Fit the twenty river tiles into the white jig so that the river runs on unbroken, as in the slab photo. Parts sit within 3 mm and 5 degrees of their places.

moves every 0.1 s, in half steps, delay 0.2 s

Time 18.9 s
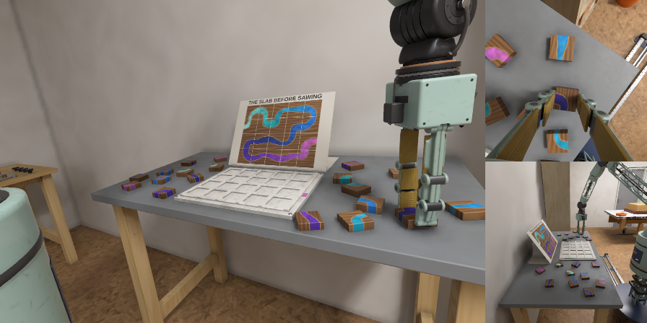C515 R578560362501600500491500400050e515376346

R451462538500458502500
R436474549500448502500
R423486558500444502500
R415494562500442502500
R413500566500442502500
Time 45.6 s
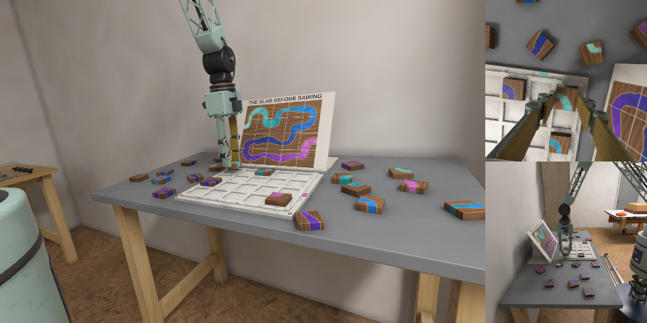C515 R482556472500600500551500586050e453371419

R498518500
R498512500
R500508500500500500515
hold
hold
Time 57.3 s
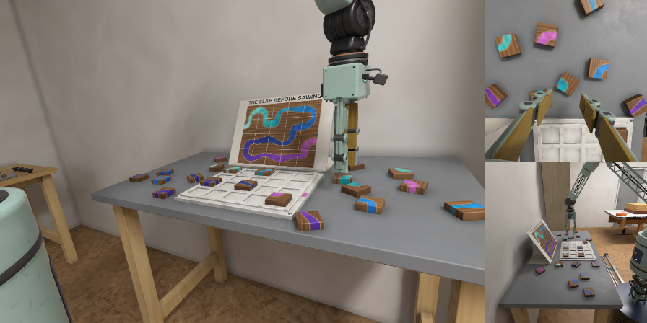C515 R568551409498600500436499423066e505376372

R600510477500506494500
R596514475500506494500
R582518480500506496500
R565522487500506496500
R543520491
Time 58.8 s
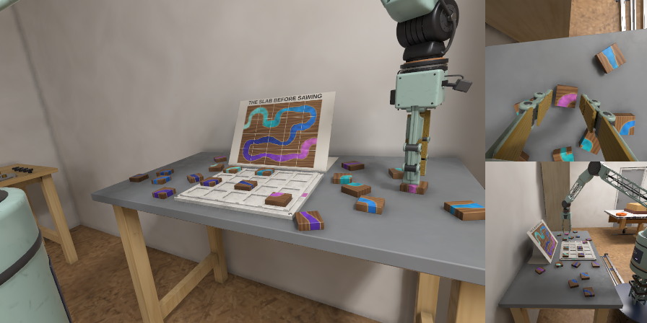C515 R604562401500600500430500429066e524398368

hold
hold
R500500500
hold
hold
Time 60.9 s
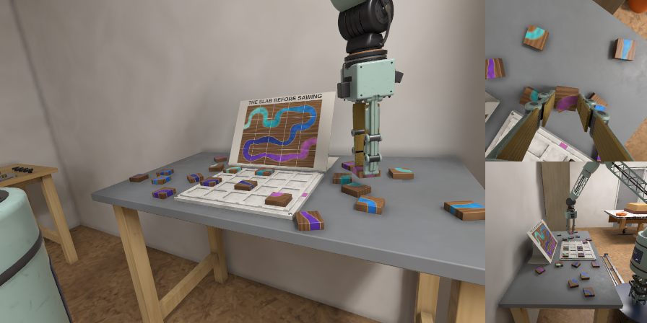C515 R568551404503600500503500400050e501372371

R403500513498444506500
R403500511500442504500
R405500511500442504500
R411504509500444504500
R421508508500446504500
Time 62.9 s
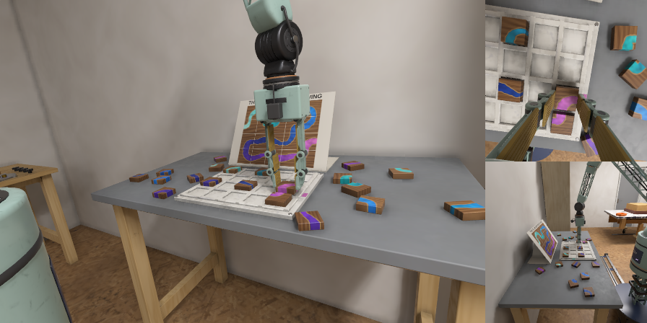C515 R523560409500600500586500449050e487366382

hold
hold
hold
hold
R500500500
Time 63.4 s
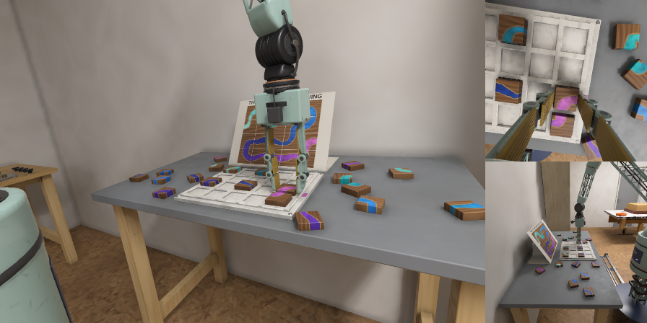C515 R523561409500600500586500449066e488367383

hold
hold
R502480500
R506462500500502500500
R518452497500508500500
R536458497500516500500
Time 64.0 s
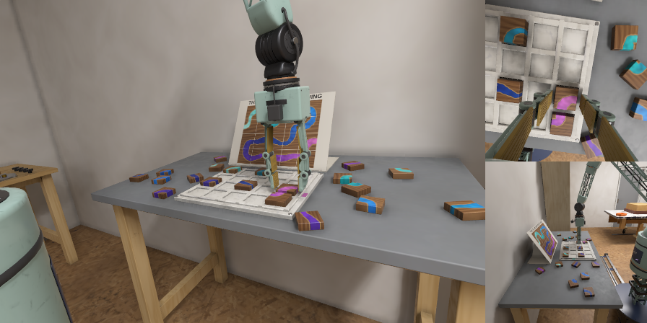C515 R524557409500600500586500449066e486364381

R558474496500524500500
R575492494500528502500
R591502493500530502500
R599502489500530500500
R601506490500532498500
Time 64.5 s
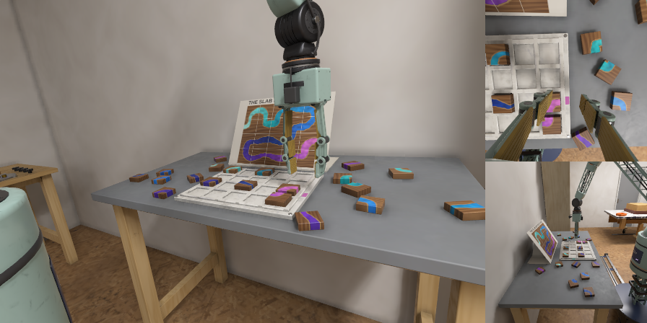C515 R541551408499600500573501431066e491365375

R599516491500532496500
R585520492500530496500
R567520493498526496500
R544518497498518496500
R526514500500510494500
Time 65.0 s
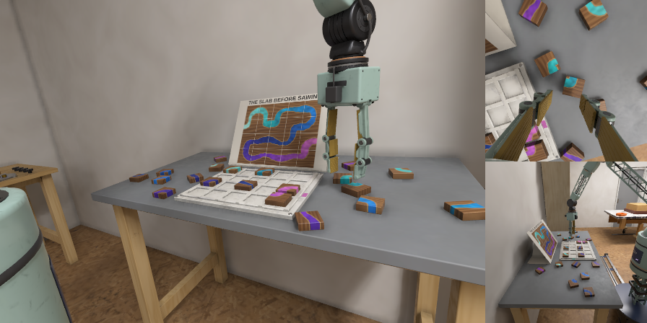C515 R565554405498600500550501413066e504376372

R512510499
hold
hold
hold
R498520500
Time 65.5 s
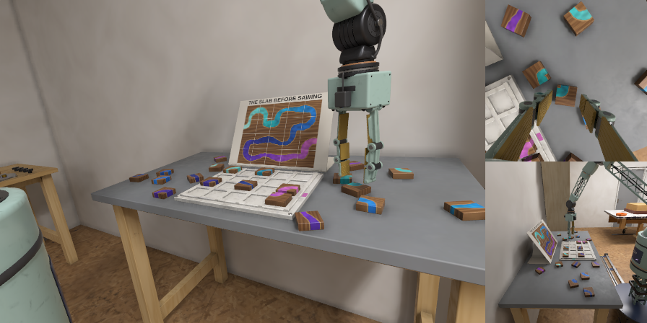C515 R568556405500600500546500411066e506377372

R498540500
R500538500
R500520500500500500479
R500508500
R500506500
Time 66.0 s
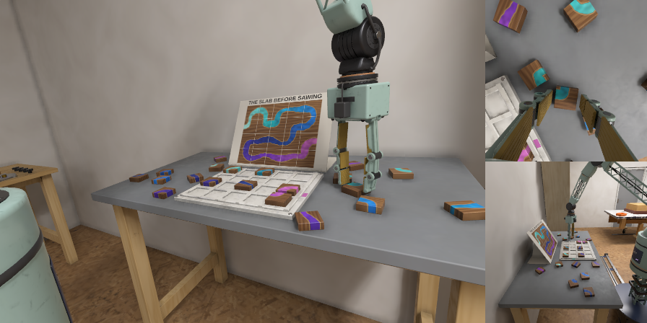C515 R568563405500600500546500411064e509382374

hold
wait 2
R500500500500500500490
hold
hold
R500482502
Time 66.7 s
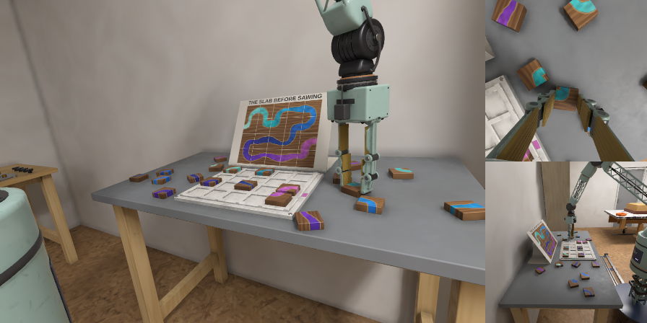C515 R568564405500600500546500411051e509382374

R496462504500498500500
R481450509500494500500
R467452518500490500500
R448462528500486502500
R433474539498482502500
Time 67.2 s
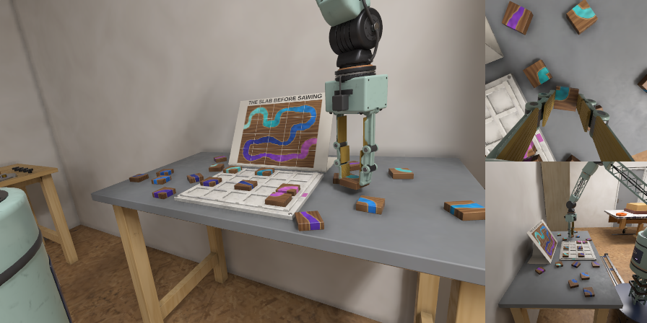C515 R565556407501600501549500413050e502375373

R420488544498480502500
R412494549500480502500
R410500549502480502500
R408502551500480504500
R408500549500480504500
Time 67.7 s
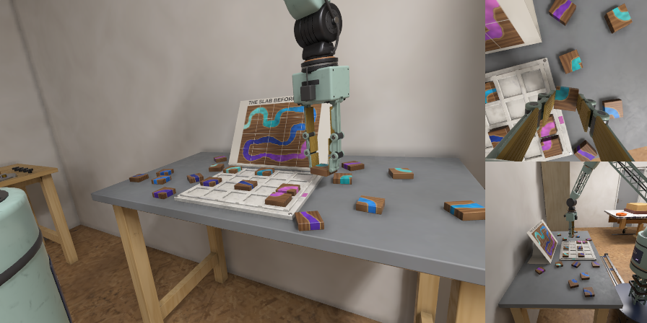C515 R545551418502600500563499423050e489367382

R410500549502480504500
R410500549502480504500
R410500549502480504500
R416502546500480504500
R429506541502480504500
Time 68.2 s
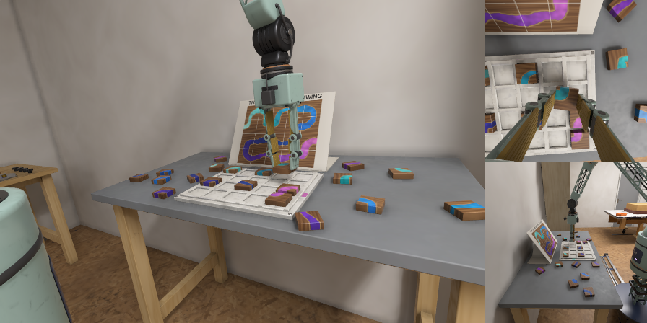C515 R520551431502600500577499436050e475363393

R443514532502484504500
R460520521502488504500
R477520514502492502500
R490516505
R496508502
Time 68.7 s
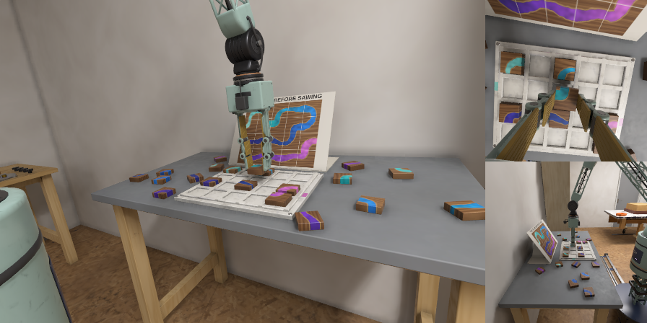C515 R504554440501600499586499449050e468365400

hold
hold
R500510500
R500522502
R500526502
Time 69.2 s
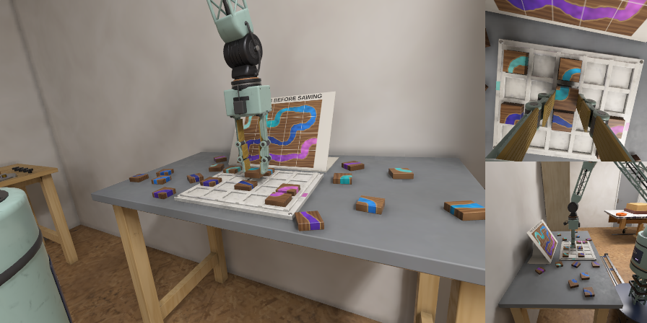C515 R503556440500600500586500449050e469366401

R500518500
R500510500
R500506500500500500515
R500504500
hold
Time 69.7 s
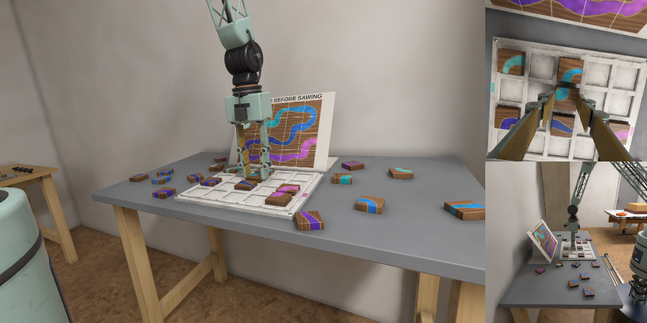C515 R503561441500600500586500449050e471369404

hold
hold
hold
R500480502
R498462504
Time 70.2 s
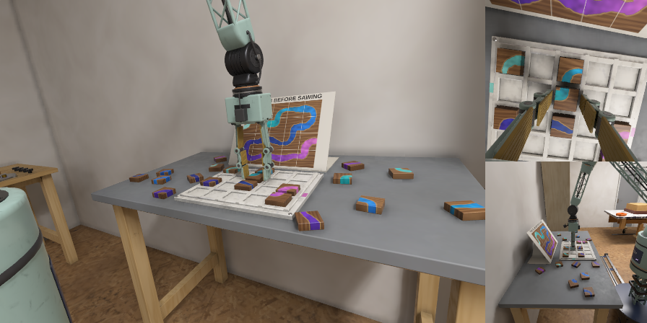C515 R503561441500600500586500449066e471369404

R489452515500496500500
R480458531500492500500
R466474550500490500500
R457488563500488500500
R450500576498488502500
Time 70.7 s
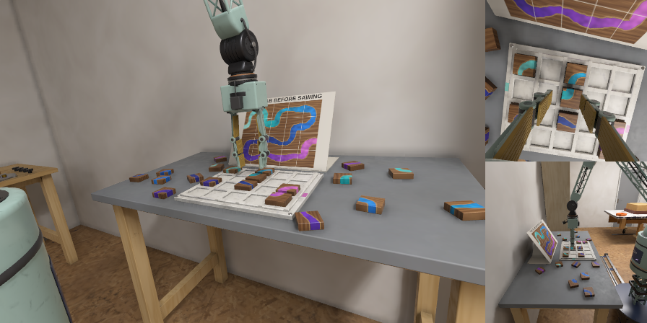C515 R498551447501600501589500453066e463363402

R444500582500488502500
R443500586502486500500
R441500586502486500500
R441502586502486502500
R443502586502486502500
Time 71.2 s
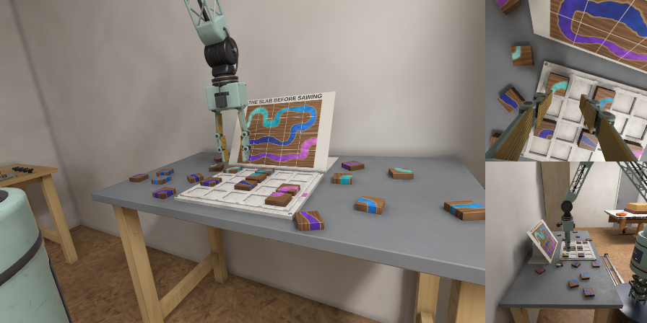C515 R483551469501600499594498465066e451367415

R443506586504488502500
R443514584504488502500
R453520571504488502500
R462520555504488502500
R475518536504492502500
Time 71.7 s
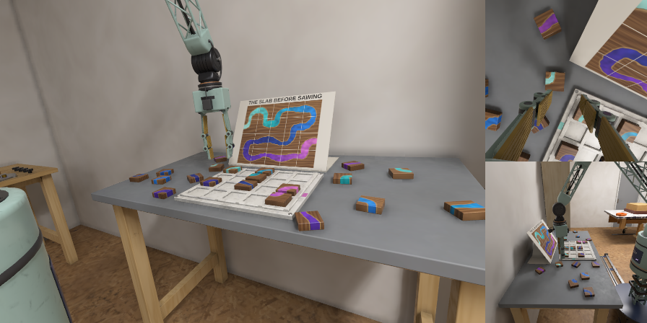C515 R468553491501600498597499476066e441374427

R486514523504496500500
R495508508
hold
hold
R500500500
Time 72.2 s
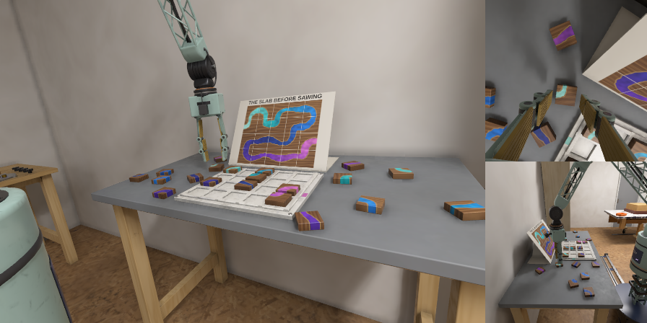C515 R464556497501600499598499480066e439377431

hold
R500512500
R500532500
R500540500
R500530500
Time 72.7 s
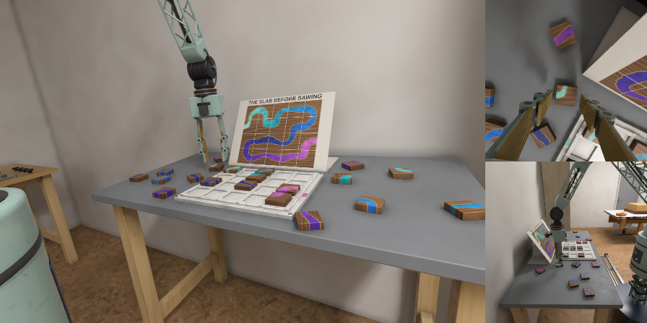C515 R464560497500600500598500480066e439379433

R500514500502500500479
hold
R500502500
R500500500
hold
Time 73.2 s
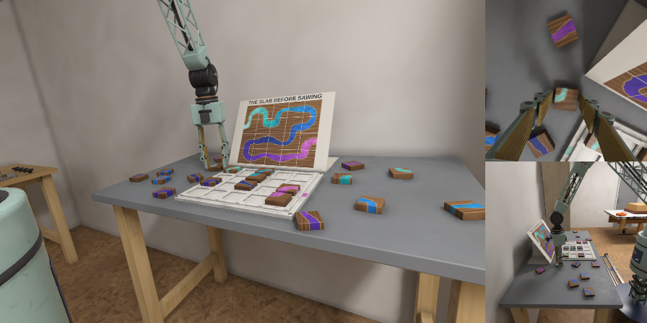C515 R464564497500600500598500480051e440382434

hold
hold
R500500500500500500490
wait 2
R500482498
R500462494
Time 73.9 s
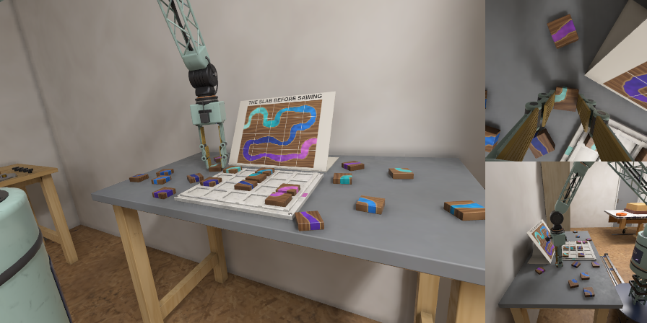C515 R464564497500600500598500480050e440382434

R505450480498504500500
R511452465498510500500
R515462441498516502500
R518472423500518502500
R521488409498520502500
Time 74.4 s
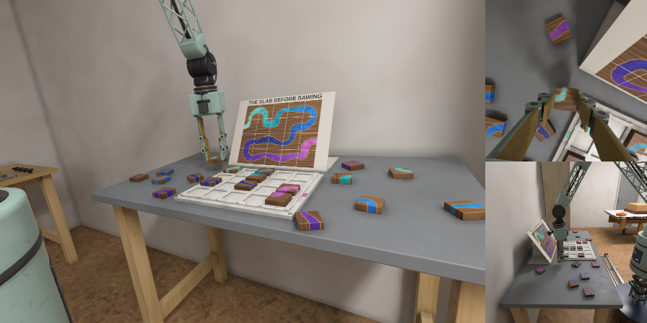C515 R466553489501600501596500473050e440372425

R524496401496522500500
R523502407496520500500
R518506417496520500500
R515514435496516500500
R509520455496512500500
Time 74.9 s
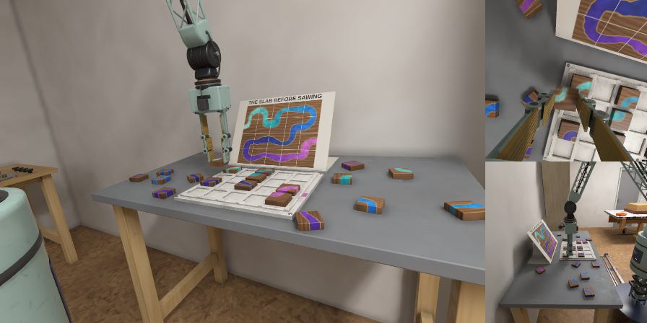C515 R472552464500600502589501455050e446363413

R506520472496508500500
R503514488
R500506496
R500502500
hold
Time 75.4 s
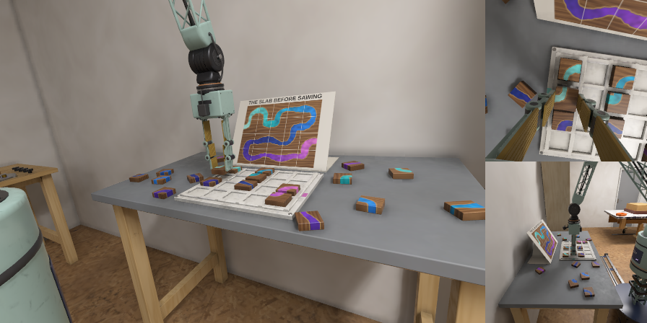C515 R474556457500600500586500450050e449364413

R500500500
R500502500
R500512500
R502522502
R502524502
R500518500
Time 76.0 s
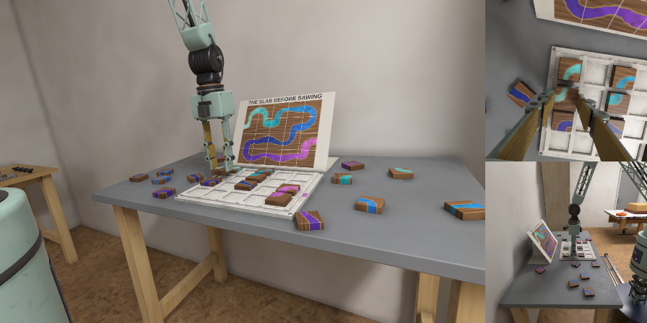C515 R474557457500600500586500450050e450366415

R500510500
R500506500500500500515
hold
hold
hold
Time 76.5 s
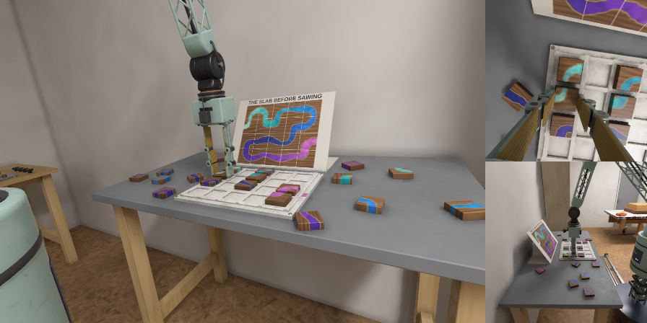C515 R474561458500600500586500450050e451368416

hold
hold
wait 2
R500482500
R496462502
R482452505
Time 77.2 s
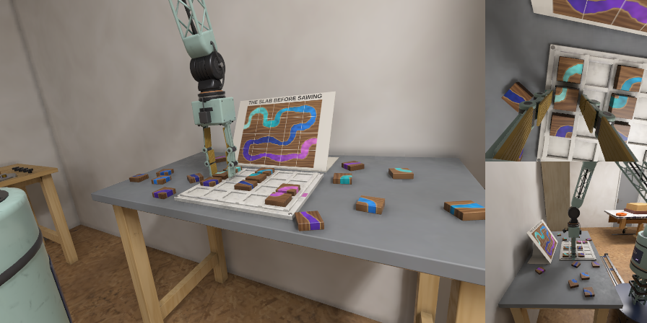C515 R474560458500600500586500450066e451367416

R467458510500498500500
R449474516500496500500
R430490519500494502500
R418500524498494502500
R412500525500494502500
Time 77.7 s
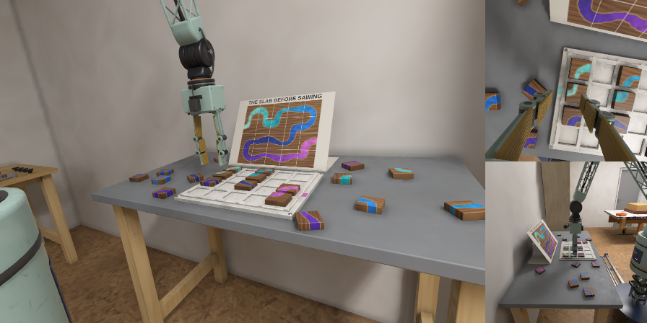C515 R463551461500600500588500452066e441361413

R408500527500494502500
R408500527500494502500
R406500527500494502500
R408500525502494502500
R408508527502494504500
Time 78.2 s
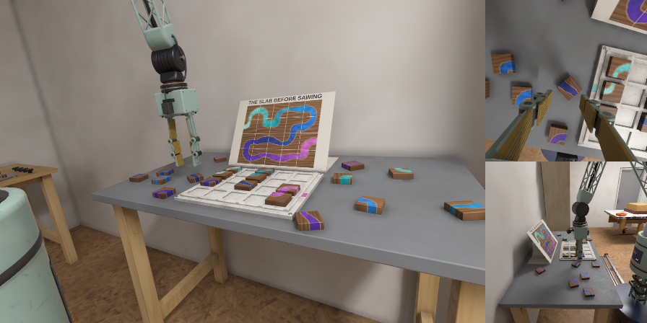C515 R438551467502600499590498457066e423360419

R410514525502494504500
R424518522
R441518516500496504500
R461518511500496504500
R475516506
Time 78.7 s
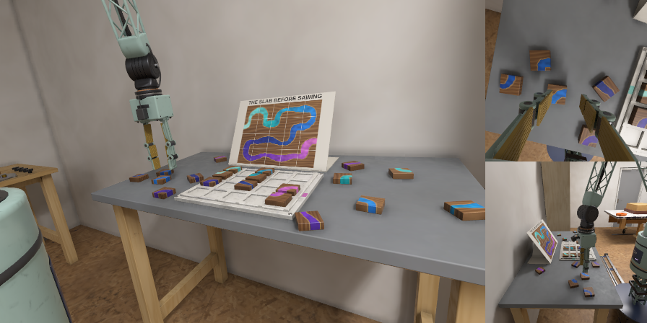C515 R416554473502600500592498461066e409363425

R490508501
hold
hold
hold
R500522502
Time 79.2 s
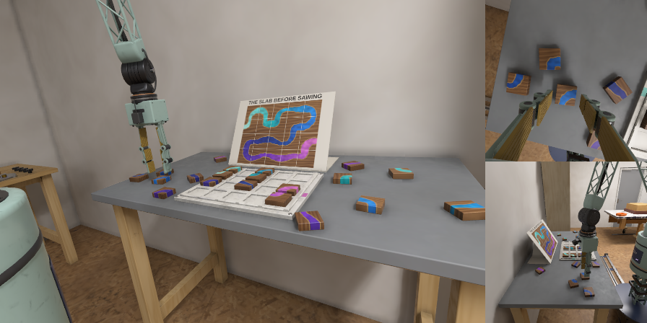C515 R413556474500600500592499462066e407364426

R500542502
R502540502
R500520500502500500479
R500506500
R500506500
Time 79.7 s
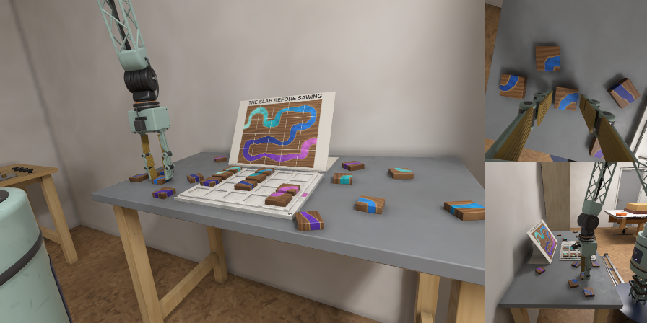C515 R413563474500600500593500462065e408369431

hold
hold
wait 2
R500502500500500500490
hold
hold
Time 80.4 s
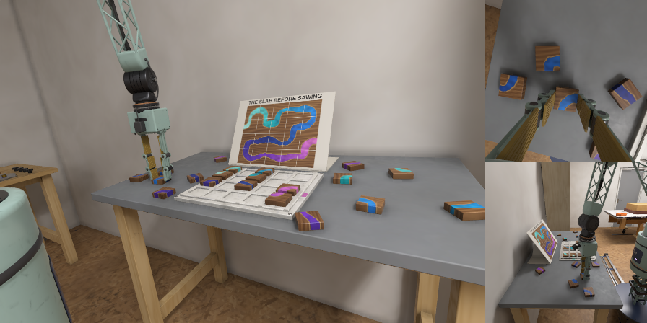C515 R413564475500600500593500462051e408369431

R502482498
R504462496500504500500
R519450489500520500500
R537452485498536500500
R560462474498554502500
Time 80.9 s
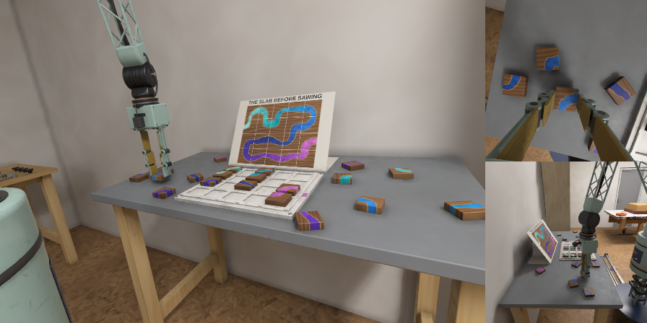C515 R415557474501600501590500456050e409364426

R577472468498570502500
R591488461498576500500
R598496455498576498500
R602500454498576498500
R604500454498574498500
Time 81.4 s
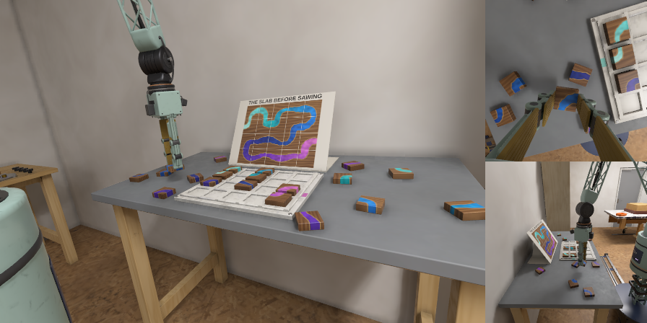C515 R436551464499600501546501411050e424359417

R604502454498574496500
R604502456496576496500
R604500456496576496500
R604500454496574496500
R602500454498574496500
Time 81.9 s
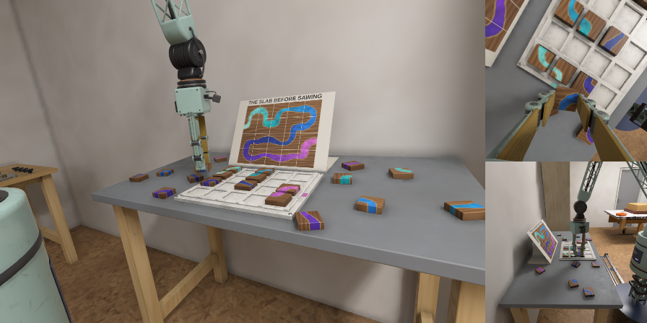C515 R465551452498600501475500403050e444359409

R602502454498576496500
R604502454498576496500
R604500456496576496500
R604500456496576498500
R604500456498574496500
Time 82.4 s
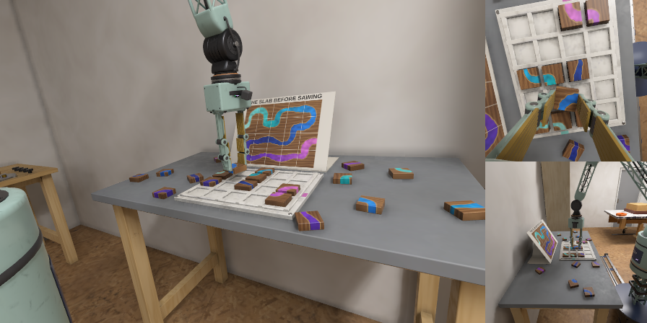C515 R493551440498600501417499445050e462360399

R604502454498574496500
R604500456498576496500
R595504459496576496500
R583508464496574496500
R564514473496562496500
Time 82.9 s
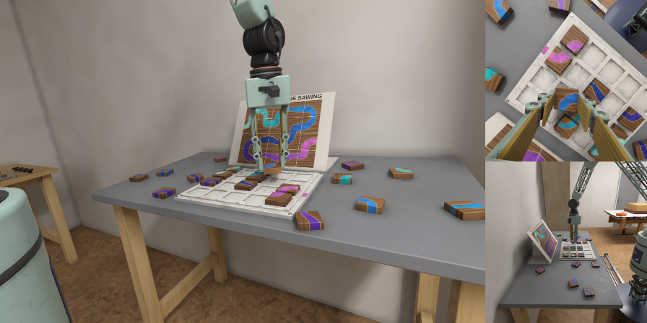C515 R520551428498600501401498514050e479364389

R546520479498548496500
R529520488498528496500
R514516495498512496500
hold
R500502500
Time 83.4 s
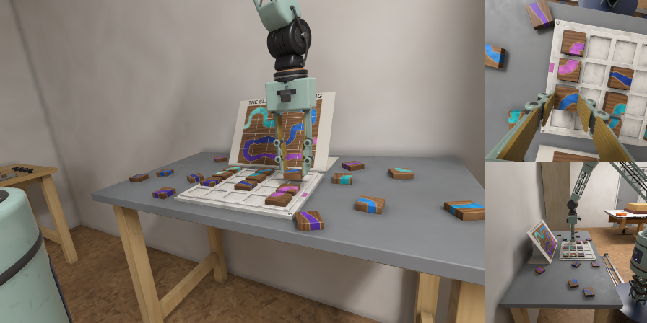C515 R532555423499600500414499551050e486368387

hold
hold
R500512500
R500522500
R500524500
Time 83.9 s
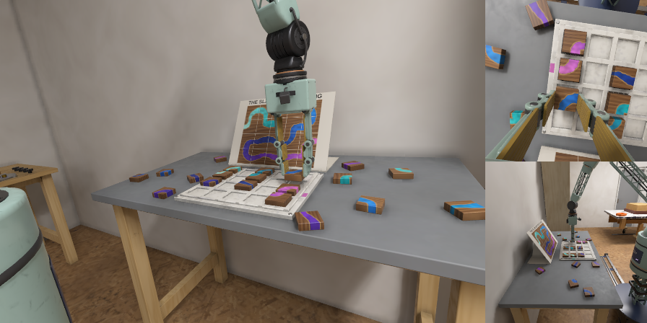C515 R532556423500600500414500551050e487369388

R498518500
R500512500
R500508500500500500515
hold
hold
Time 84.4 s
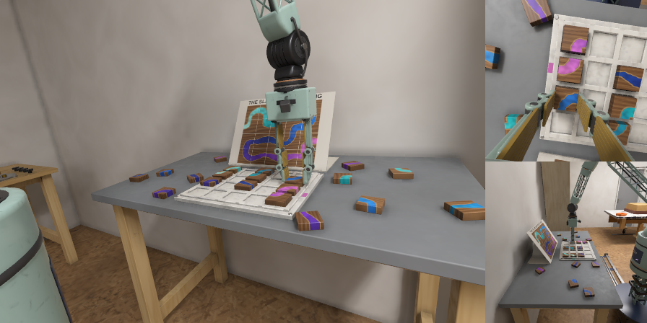C515 R532561423500600500414500551050e489372389

hold
hold
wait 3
R502480500
R504462496
R511452485
